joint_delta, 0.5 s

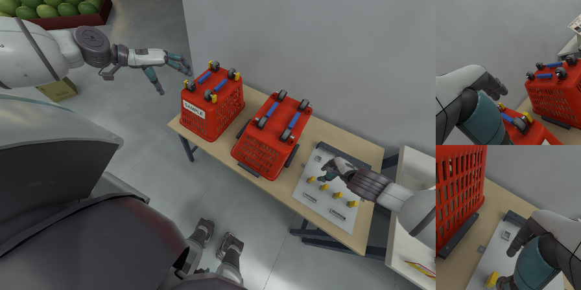R joints 82 68 -112 119 20 -51 95, 542 -315 127, -2 8 -100, 99 -16 -3, 24, tips 21 27 153, 22 89 155, 9 54 93. L joints 84 105 -89 123 140 -25 -63, 481 430 417, 31 -29 -91, -68 60 -42, 119, tips 21 14 152, 30 -130 154, 6 -130 154. Torso joints 553. Base. Camera 107 31 809, 43 23 -87, 47 -88 0

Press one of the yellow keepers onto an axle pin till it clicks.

R460461493465434480532501t500500500i500501500m500501500 L501500499500502500498500m500500500
